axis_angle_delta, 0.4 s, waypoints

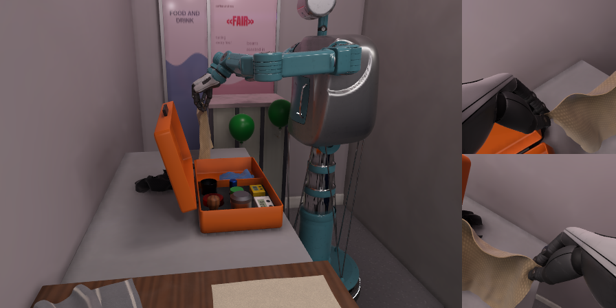R 535 -207 1065, 3 23 -97, 100 -6 2, 0, tips 14 40 125, 22 50 126, 4 50 126. L 537 -12 1074, 3 -20 -98, -100 -5 -2, 0, tips 15 -38 125, 22 -49 125, 5 -47 125. Base. Camera 621 1407 1340, -13 -94 -31, -99 14 0

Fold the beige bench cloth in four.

right position: -0.1 -0.3 0.5; rotation: -0.36 0.33 0.87 3.5; thumb: 0.2 1.5 -0.5; index: -0.1 -0.9 -0.4; middle: 0.0 -0.4 -0.2
left position: -0.2 -0.2 -0.4; rotation: -0.20 0.29 -0.94 2.8; thumb: 0.1 -1.4 -0.5; index: -0.2 0.8 -0.4; middle: 0.0 0.4 -0.2
base: 0.0 0.0 0.0
